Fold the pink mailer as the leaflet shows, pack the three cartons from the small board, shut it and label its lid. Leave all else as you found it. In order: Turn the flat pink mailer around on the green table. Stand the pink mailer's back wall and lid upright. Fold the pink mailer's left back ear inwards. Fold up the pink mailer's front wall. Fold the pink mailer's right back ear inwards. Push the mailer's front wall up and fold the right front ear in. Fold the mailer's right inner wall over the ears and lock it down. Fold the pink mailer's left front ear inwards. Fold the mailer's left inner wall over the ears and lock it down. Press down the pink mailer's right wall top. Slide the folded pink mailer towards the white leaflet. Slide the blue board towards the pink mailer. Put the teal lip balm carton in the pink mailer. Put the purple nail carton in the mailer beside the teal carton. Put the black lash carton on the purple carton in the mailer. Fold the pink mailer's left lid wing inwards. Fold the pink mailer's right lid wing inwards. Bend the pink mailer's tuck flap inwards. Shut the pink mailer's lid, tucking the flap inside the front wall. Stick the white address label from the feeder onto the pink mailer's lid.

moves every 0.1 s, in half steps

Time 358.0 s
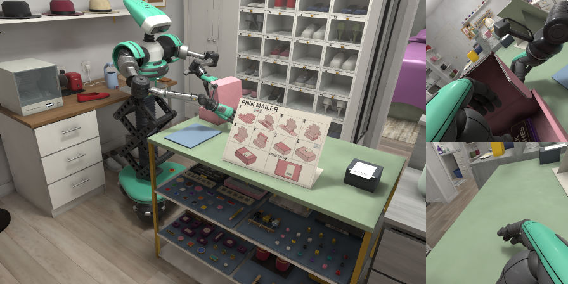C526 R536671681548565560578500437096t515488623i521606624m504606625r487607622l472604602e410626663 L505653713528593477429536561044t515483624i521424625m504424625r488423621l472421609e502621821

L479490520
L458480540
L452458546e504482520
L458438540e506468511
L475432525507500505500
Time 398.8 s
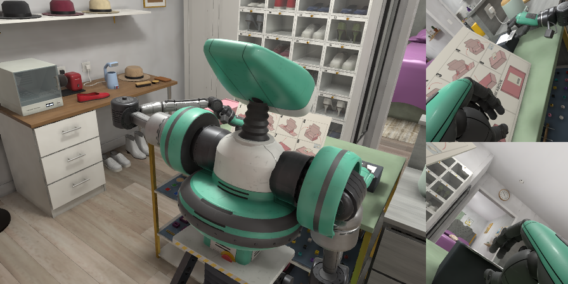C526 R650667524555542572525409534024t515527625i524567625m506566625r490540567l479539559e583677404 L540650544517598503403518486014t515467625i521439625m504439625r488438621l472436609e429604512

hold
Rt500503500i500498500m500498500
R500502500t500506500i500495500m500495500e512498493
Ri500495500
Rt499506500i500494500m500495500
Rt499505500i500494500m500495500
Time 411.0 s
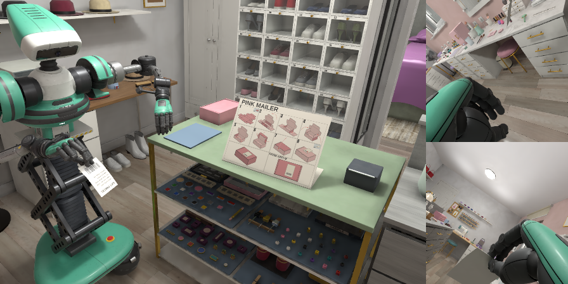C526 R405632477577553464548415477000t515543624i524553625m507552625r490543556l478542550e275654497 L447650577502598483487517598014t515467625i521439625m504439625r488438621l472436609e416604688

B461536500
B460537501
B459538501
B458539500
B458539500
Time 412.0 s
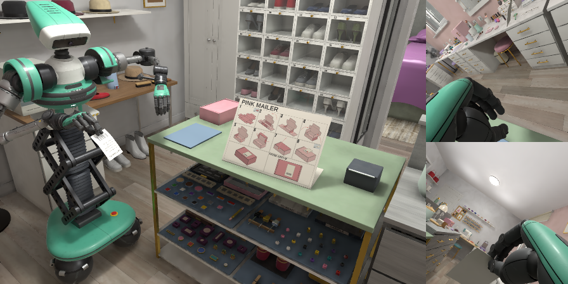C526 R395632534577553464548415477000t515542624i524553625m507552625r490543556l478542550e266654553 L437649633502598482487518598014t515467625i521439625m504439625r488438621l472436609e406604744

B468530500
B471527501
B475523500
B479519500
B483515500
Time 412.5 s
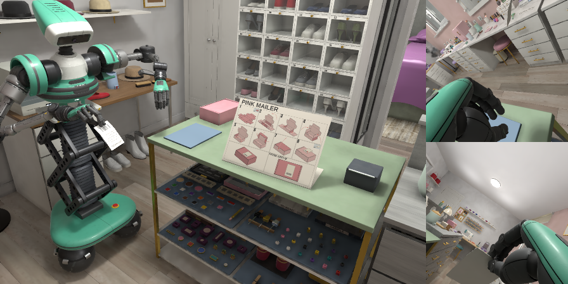C526 R392632552577553463548415477000t515542624i524553625m507552625r490543556l478542550e262654572 L434649651502598482487518597014t515467625i521439625m504439625r488438621l472436609e402604763

B488512500
B493507500
B497504500
B499503500
B500507500
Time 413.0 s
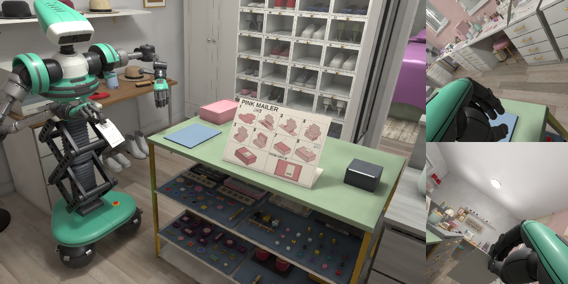C526 R392632558577553464548415477000t516542624i524553625m507552625r490543556l478542550e262654577 L433649657502598483487518598014t515467625i521439625m504439625r488438621l472436609e402604768

B499512501
B499518501
B499523501
B499528501
B499532501
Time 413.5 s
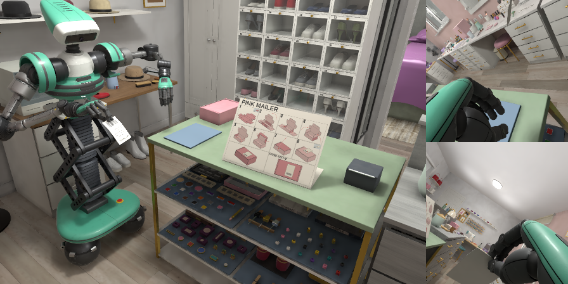C526 R398632566577553464548415477000t516542624i524553625m507552625r490543556l478542550e268654585 L438649666503598483486518598014t515467625i521439625m504439625r488438621l472436609e407604777

B499537501
B498541502
B497546502
B498549502
B498553502
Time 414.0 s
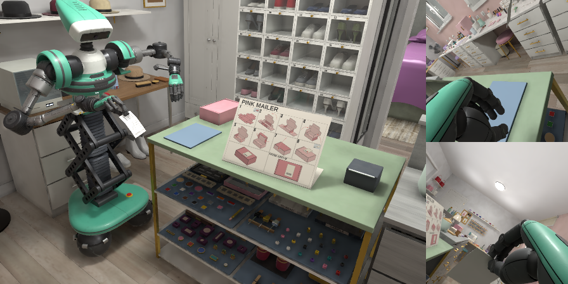C526 R411632585577553464548415477000t516542624i524553625m507552625r490543556l478542550e281654603 L451649685503598483486518597014t515467625i521439625m504439625r488438621l472436609e419604795

B497555502
B497558502
B497559502
B497561502
B497563502
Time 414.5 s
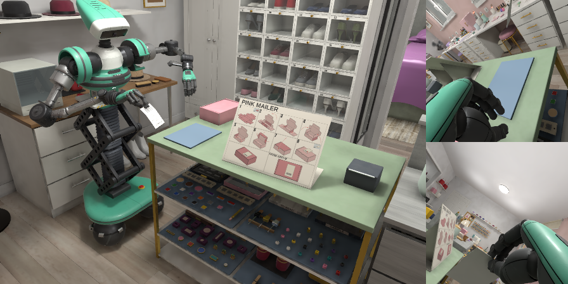C526 R428632610577553465548415478000t516542624i524553625m507552625r490543556l478542550e298654628 L468649711503598483485518597014t515467625i521439625m504439625r488438621l472436609e435604821

B498564502
B497563503
B497563503
B497563502
B497561502
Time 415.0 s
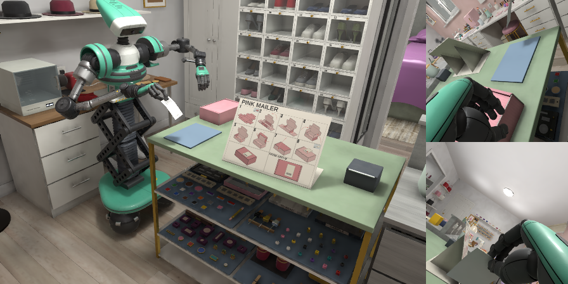C526 R448632639578553466548415478000t516542624i524553625m507552625r490543556l478542550e317654655 L486649739503598483484518597014t515467625i521439625m504439625r488438621l472436609e453604849

B497559502
B497558502
B498556502
B498552502
B498548502
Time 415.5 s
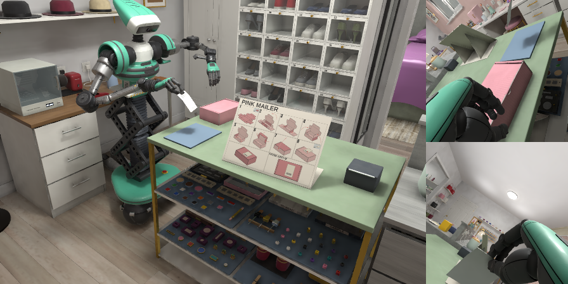C526 R463632662578553466548415479000t516542624i524553625m507552625r490543556l478542550e334654679 L501649763503598483484518597014t515467625i521439625m504439625r488438621l472436609e468604875

B497545502
B498542502
B498537501
B499532501
B499528501
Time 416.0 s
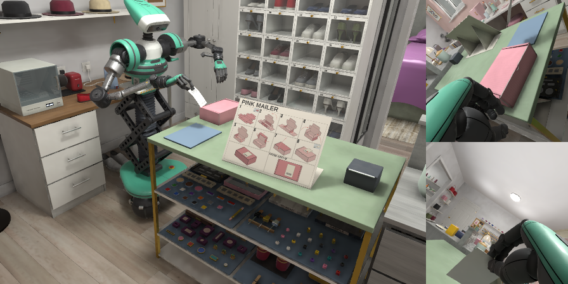C526 R476632682578553467549415479000t516542624i524553625m507552625r490543556l478542550e346654696 L514650783503598482483518597014t515467625i521439625m504439625r488438621l472436609e478604893

R498500496500500500500 B499523501
B499518501
B499512500
B500507500
hold
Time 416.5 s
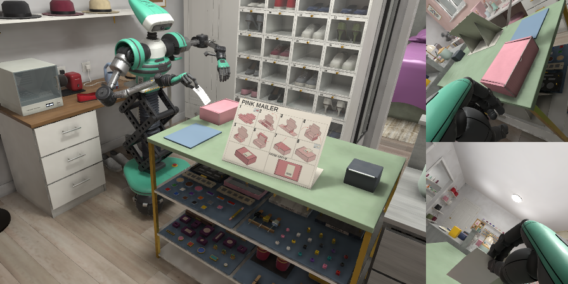C526 R481632690578553466549415479000t516542624i524553625m507552625r490543556l478542550e350654703 L518650791503598482483518597014t515467625i521439625m504439625r488438621l472436609e483604900

hold
hold
hold
hold
hold
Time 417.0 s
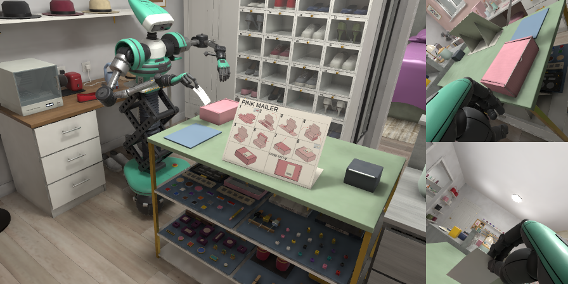C526 R481632689578553467549415479000t516542624i524553625m507552625r490543556l478542550e351654703 L518649790503598483483518597014t515467625i521439625m504439625r488438621l472436609e483604900

hold
hold
R533506532499506498500 L508498460503496501500t500505500i500495500m500496500r500496500l500496500
R569512566499514498500 L518498418505492502500t500510500i500490500m500490500r500490500l500491500
R586514581499516498500 L526500396508492503500t500515500i500485500m500486500r500486500l500488500
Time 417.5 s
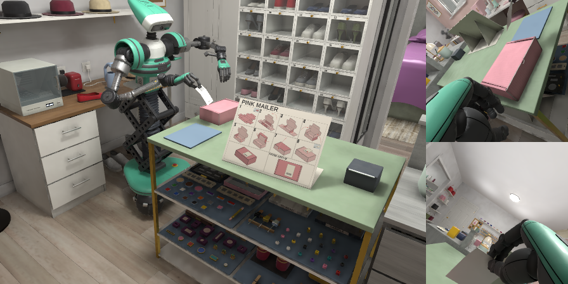C526 R485633693578552464547415478000t515542624i524553625m507552625r490543556l478542550e360662708 L519649785503599484481516597018t515470625i521437625m504437625r488436621l472434609e490608893

R580516575499516498500e610558571 L526500396508492503500t500518500i500483500m500483500r500488501l500483500
R568518568498516496500e592542571 L522498396507490501500t500518500i500482500m500484500r500483500l500481499
R558518562498516496500 L518496398507490501500t500519500i500482500m500482500r500481500l500482497
R552520556498514496500 L518496398507490501500t500518500i500483500m500481500r500481500l500485495
R548520547496514497500e557510547 L522496396507490501500t501518499i500483500m500481500r500481500l500486494
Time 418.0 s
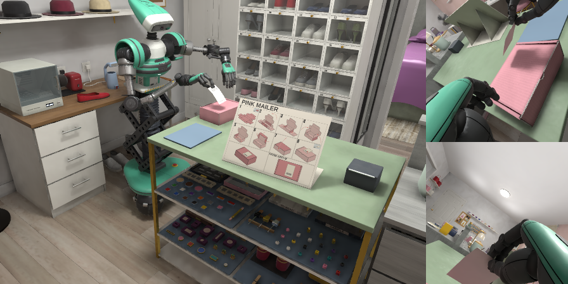C526 R505638712572550452541413472000t516542624i524553625m507552625r490543556l478542550e384673727 L526649757501600492473508596077t515499625i521407626m504408626r488407622l472406607e505617866

R538524538496516497500e547498520 L525498397507490501500t501517496i500483496m500482497r500484498l500487493
R529524530498516496500e540492506 L522498396507492501500t500518493i500483493m500484495r500482494l500486491
R519526519499514498500e529494503 L520498397507492501500t500512494m500488494r500487494
R511526512499512498500e519496501 L518498405506492499500
R504528507e508494489 L512498437504494498500l499495496
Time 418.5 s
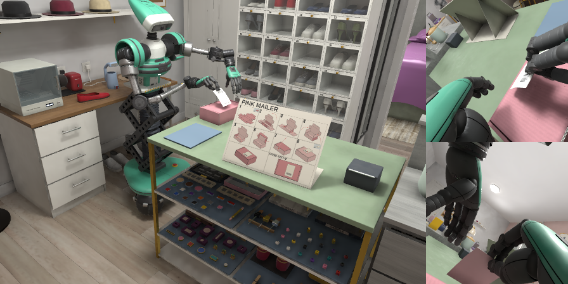C526 R511644719566548442536412469000t516542624i524553625m507552625r490543556l478542550e393672730 L532649733499600499467501594096t515521618i521386619m504386621r488385617l472390598e509616836

R500530504e499492478
R497530504500500500500e494494480 L502500499499498498500
R496528505
R492526506
R489524508
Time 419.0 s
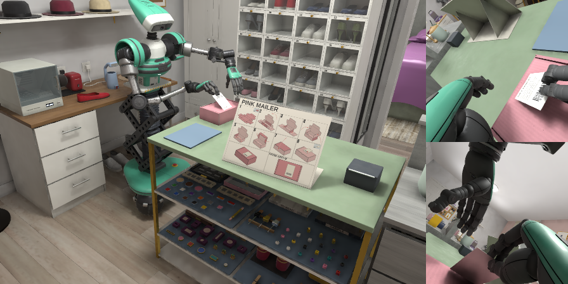C526 R511652720565547441535412468000t516542624i524553625m507552625r490543556l478542550e392671727 L533649728500600500465500594096t515522618i521385618m504384619r488383616l472388597e508616832

R489520508
R491518509
R495510507 L500498500
R497504504
hold
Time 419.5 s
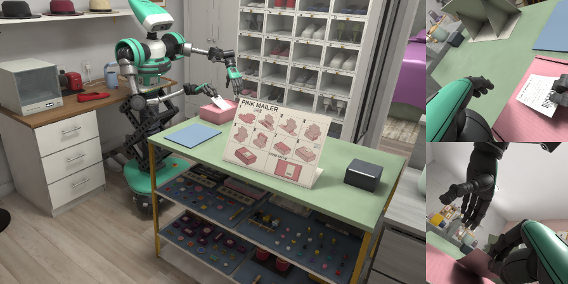C526 R509655722565547441535412468000t516542624i524553625m507552625r490543556l478542550e389672728 L533649728500600500465500594096t515522618i521385618m504384619r488383616l472388597e508616832

Rt502516494m498490495
R500500500 L494502501
R495510503 L470518502494494497500
R489518508t502516493m500493495 L443538503487486493500
R487524509500498500500 L426548505483482493500e499530541
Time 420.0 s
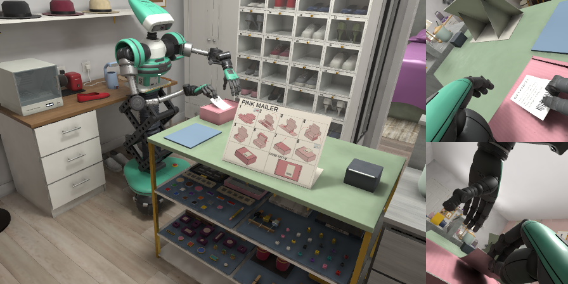C526 R508658722565547441535412468000t515542624i524553625m504552625r490543556l478542550e388672728 L527653728503600496460505592096t515522618i521385618m504384619r488383616l472388597e508618836

R490522507 L426548505483484493500
R495514503 L444552496488490495500
L467556484
L490546481
L503532485
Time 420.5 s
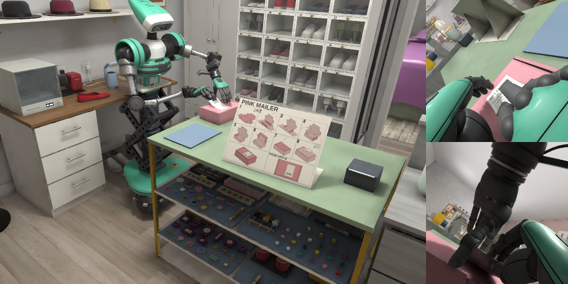C526 R507661723566547441535412468000t515542624i524553625m505553624r490543556l478542550e386673728 L515666726507599488454514588096t515522618i521385618m504384619r488383616l472388597e507626838

L508520489
R501500502 L506518494
L504520498
L502524499
L502518499
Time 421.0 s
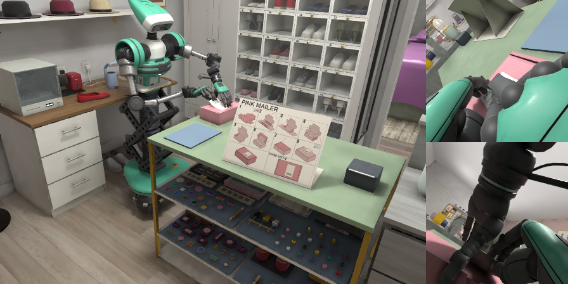C526 R507661724566547441535412468000t515542624i524552625m505553624r490543556l478542550e387673729 L516671724507599487454515588096t515522618i521385618m504383619r488383616l472388597e506628837

L500512500
hold
Lm501501502
Rt501511496i498492497m500494498
Rt500504499i499497499m500498499
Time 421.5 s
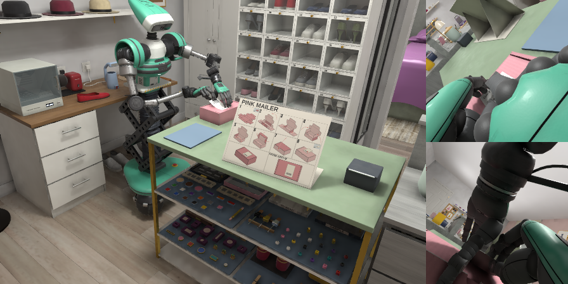C526 R507661724566547441535412469000t515542624i524553625m505553624r490543556l478542550e387673729 L516671724508599486454516587096t515522618i521384618m504382619r488383616l472388597e506629837

Rt500499500i500501500m500501500 Lm501502502
Rt500499500i500502500
Rt500498500i500502500m500502500 Lm500503502
Rt500498500i500503500m500503500
Rt500494500i500507500m500506500r500499501l500499501
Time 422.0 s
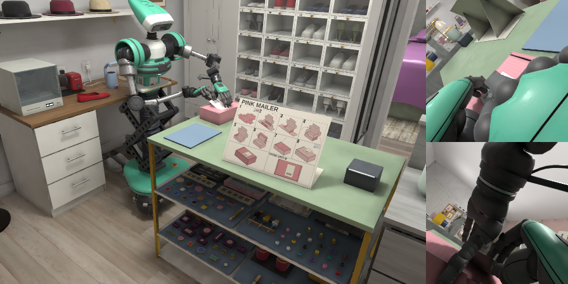C526 R507661724566547441535412469000t514540624i524555625m505555625r490543556l478542550e387673729 L516671724508599485454517587096t515522618i521384618m504382619r488383616l472388597e506629837

Rt500492500m501505500r500499502l501497503 Lm500504502
Rt501491500m501504501r500498506l500499504
Rt501493500r500499504l501499503
R498500501r500497504l501500506
R490498507r500498504
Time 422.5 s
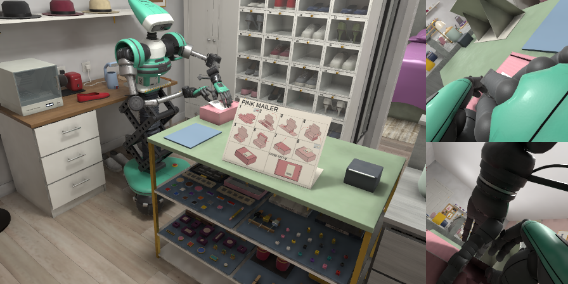C526 R507661723566547441535412469017t515529624i524561625m506561625r490540561l478539555e386673729 L516671724508599485454517587096t515522618i521384618m504383619r488383616l472388597e506629837

R482496517m501501500 Lm501504501
R470494525t499501500l500500502 Lm500504501
R463494529t499502500r500501501
R462500527504500503500t499503500r500501501 Lt499499500
R462506527506500508500r500501501e474504507
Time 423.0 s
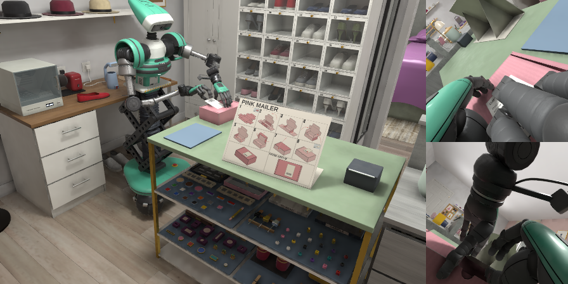C526 R499660729566548442536412468016t515530624i524561625m507562626r490540565l479539560e381674730 L516671724508599486454516587096t515523617i521384618m505383619r488383616l472388597e506629837

R459520529514500518500t499503500r500501501e472506510
R461532530518500522500 Lm499504502
R475526518515500515500r500500501
R492510506
R502502499501500502500
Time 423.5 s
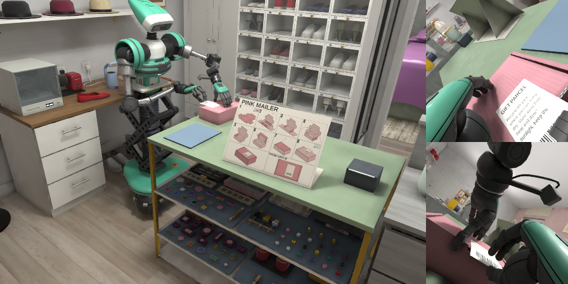C526 R491665735559561448546421459014t514533624i524561625m507562626r490540566l479539560e376676733 L516671724508599486454516587096t515522617i521384618m504383619r488383616l472388597e506629837

Rt501499500 Lm499505503
R500502500t501497500i500502500m500502500
R497510504494502492500t501494500i500505500m500505500 Lm499505503
R497520506485502485500t500495500
R503520501484500483500
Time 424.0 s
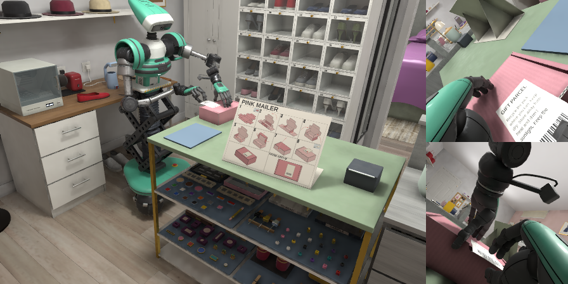C526 R491667735561558445543418461020t515529624i524564625m507565625r490540566l479539560e375676733 L516671724508599485454517587096t515522617i521384618m504383620r488383616l472388597e506629837

R511512490489500488500 Lt499500500m499506502
R517506484494500492500
R517502484495500496500 Lm499506501
hold
R504500495
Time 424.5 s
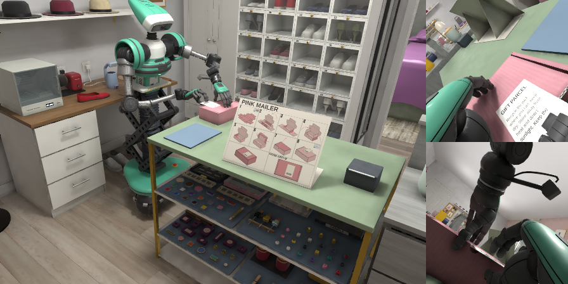C526 R494668733565547441535412468024t515527624i524566625m507567626r490540566l479539560e376675731 L516671724508599485455517587096t515523617i521384618m504383619r488383616l472388597e506629837

R502500499500500500500
hold
Rt500504500i500497500m500497500
Rt500506500i500495500m500494500
Ri500495500
Rt500505500i500494500m500494500 Lt499499501
Rt500504500i500494500m500494500 Lm499506503
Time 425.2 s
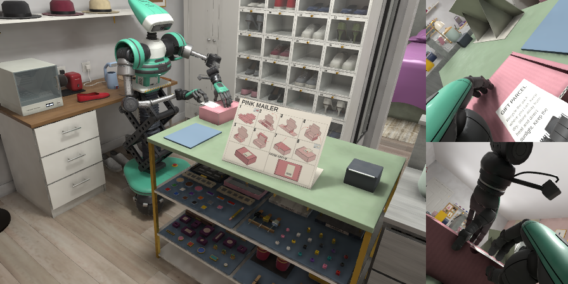C526 R494668733565547441535412468012t515533624i524561626m507560626r490540566l479539560e376675731 L516671724508599486455516588096t515523617i521384618m504383619r488383616l472388597e506629837

Rt500504500i500494500m500494500
Rt500504500i500494500m500494500 Lm499507503
Rt500504500i500494500m500494500
R502502499t500501499i499498499m499498499 Lt499498500
Rt501509497i498496498m499495497r500500499l500500499 Lm499507502
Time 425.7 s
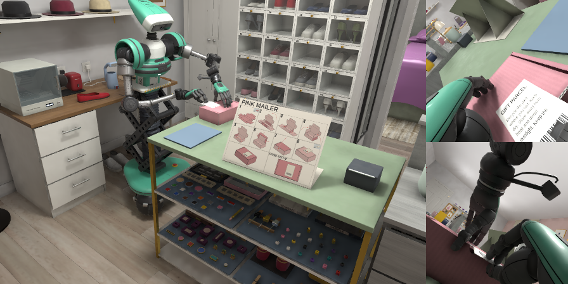C526 R494668733565547441535412469004t515536625i524554626m507555627r490540566l479539560e376675731 L516671724508599486455516588096t515523618i521384618m504383620r488383616l472387596e506629837

Rt502518493i498493496m499491494r500500497l501500497
Rt502521492i498490496m499488494 Lt499498500l500499499
Rt502518493i498490496m499488494r500500497
Rt501515494i497489495m499488494r500500497l501500497
Rm499489494
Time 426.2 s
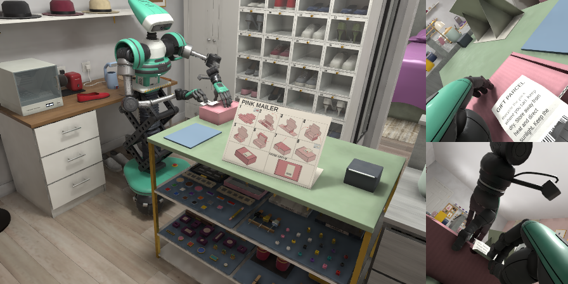C526 R494668733566547441535412469000t515542623i523554625m507553625r490540562l479539556e376675731 L516671724508599485455517587096t515521617i521384618m504383619r488383616l472388597e506629837

Rm499490495r500500497 Lt500500501
Rr500500497l500500498 Lm499508502
hold
Lt500499500
Rr500501498l500501498
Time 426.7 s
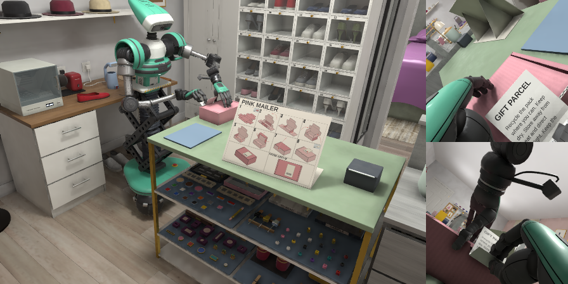C526 R494668733565547441535412468000t515542623i523552625m507552625r490540559l479539553e376675731 L516671724508599486455516588096t515523617i521384618m504383619r488383616l472388597e506629837

R502498499
R502488499
R505476497r499501499l500501499
R506470494 Lm500508503
R508472494
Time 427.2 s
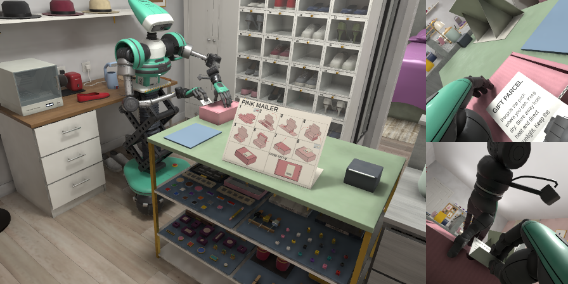C526 R494664732565547441535412468000t515542623i523552625m507552625r490541557l478541551e377675731 L516671724508599486455516588096t515522617i521384618m504383619r488383616l472388597e506629837

R504482495i499491497r500502499l500501500 Lt499500501
hold
hold
hold
Lt499498500
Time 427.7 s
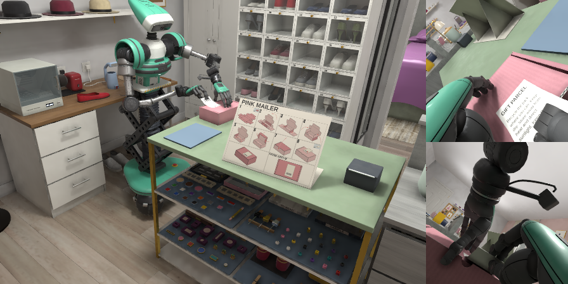C526 R495662732565547441535412468000t515542623i524552625m507552625r490543556l478542551e378675731 L516671724508599486454516587096t515524618i521384618m504383619r488383616l472388597e506629837

R502502499
R504502498 Lt499498500
R504502500
hold
Lm499509503
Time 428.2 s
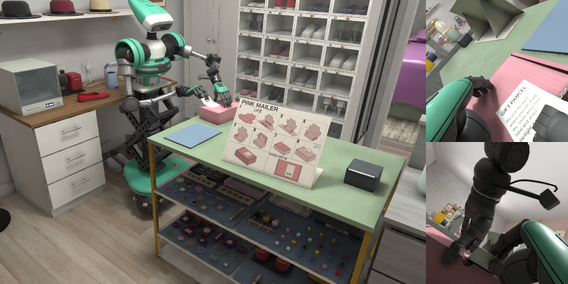C526 R495662732565547441535412468000t515542623i524552625m507552625r490543556l478542551e378675731 L516671724508599485454517587096t515522617i521384618m504383619r488383616l472388597e506629837

Lt500499500
R502502499t502518492i497490495m498489493 L502506504
R500510500t503524488i496486493m498486491 L501486506
R497518504t503525488m498485491 L502466508505504504500e509474504
R497514504t504525488i496485493 L504464516504518503500m500503500
L507476526503530501500t500501500m501494498
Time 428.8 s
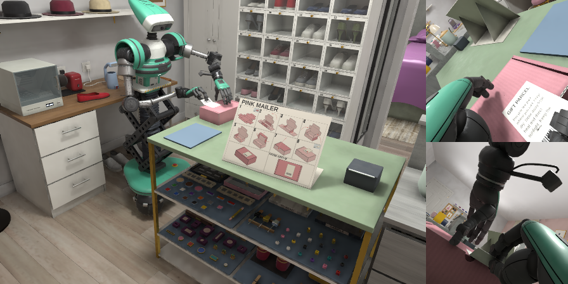C526 R495664732565547441535412468000t515542623i524552625m508552625r490543556l478542551e377675731 L517666726506599487459514590096t515521617i521384618m503392622r488383616l472388597e507625839

R500504500m497485491 L511488537503536501500m501492498
L513492543500536500500m501494498
L514494544500536500500
L512496544501538502500
L510498540501538502500
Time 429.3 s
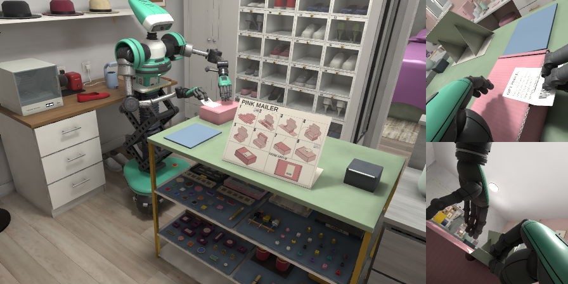C526 R495665732566547441535412469000t515542623i523552625m507552625r490543556l478542551e377675731 L519664737501599486493514599096t515522617i521384618m504384619r488383616l472388596e508622850

L508502537500536500500
L504504534500536500500
L503506532501538502500
L503508528501538502500e498502501
L502512521500536500500e498502496
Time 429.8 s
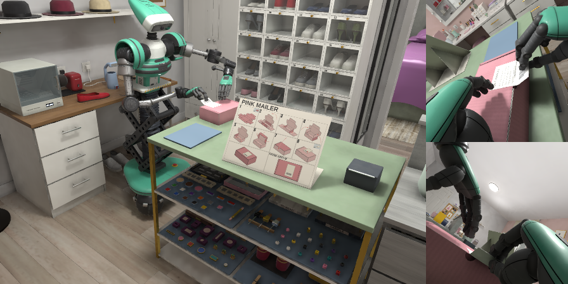C526 R495665732565547441535412469000t515542623i523552625m507552625r490543556l478542551e377675731 L520666746497599487526514596096t515522617i521384618m504384619r488383616l472388596e507623854

L502518512500528500500
L501528506500520500500
L501534502500512500500
R501498497501500502500 L500532500
R509488491511500512500 L500520500
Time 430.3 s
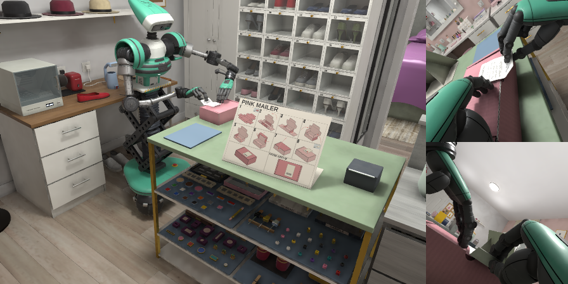C526 R495665732565549441536413468000t515542623i523552625m507552625r490543556l478542551e377675731 L520672747495599486538515591096t515522617i521384618m505383618r488383616l472388596e506626852

R517474484521502523500
R521470480526502527500e537502510
R523474479526500527500e548494493 L500508500m499502502
R525480478526500527500e557486479
R525482478526500527500e561480474
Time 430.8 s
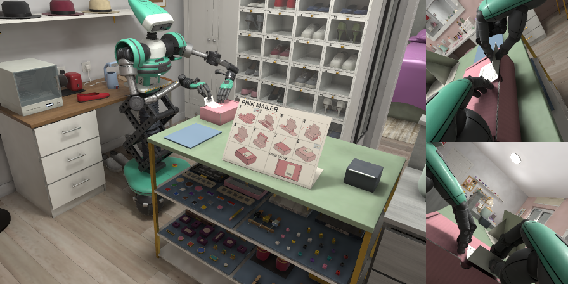C526 R499659728549574455555433450000t515543623i523552625m507552625r490543556l478542551e387674731 L520672747495599485537516591096t515522617i521384618m503382619r488383616l472388596e506627852

R525480478524500524500e559476471 Lm501503502
R524476481517500518500e551474468 Lm502504502
R516482487509500509500t503524488m498484489e532480479 L500508500504500500500
Lm502505502
R502502499 L498508501m502506502
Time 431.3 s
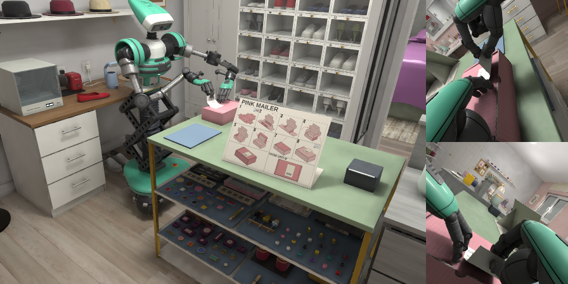C526 R503656725541583463562445444000t514543622i523552625m505552625r490543556l478542551e397669726 L521672747495599485537516592096t515522617i521384618m503381619r488383616l472388596e506627852

hold
R502500499497498499500 Lm502507503
R501484497491494491500
R501468497483488480500 Lm502507503
R504462498477490474500 Lm502508503
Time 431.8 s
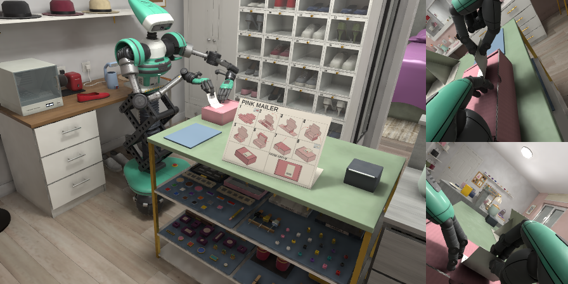C526 R503652725551576459559435453000t514543622i523552625m505552625r490543556l478542551e395669723 L521672746495599485537516592096t515522617i521384618m504382619r488383616l472388596e506627852

R508464498476496472500
R518470495476500472500 Lm501508502
R528476490477500474500 L499506503
R545482478479498473500e514488484 L500488504m501509502
R555486471481498476500t504523489i496484492m500484491e524486485 L504468507506500499500
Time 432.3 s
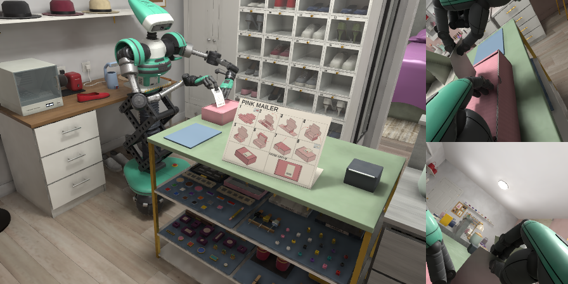C526 R510644722566554447543416467000t514543622i523552625m505552625r490543556l478542551e394667720 L520671747495599486537515592096t515522617i521384618m505386620r488383616l472388596e506626852

R539492479488500486500e520490491 L511456503510490497500m500503501
L519456497514482497500m499495499
R500498500t503525488i493490495m499483489 L532462488516476496500m499494498
L547466477518474495500m499495498
L561472466518474495500
